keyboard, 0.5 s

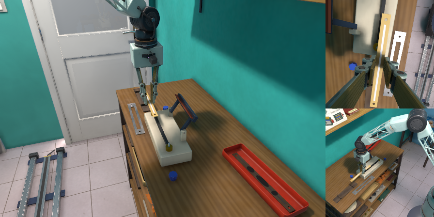R -71 489 899, 0 100 2, -96 0 -27, 21. Camera 613, -1 52 85, 100 2 0

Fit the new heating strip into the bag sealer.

> d25 f4 s108 e1 x5
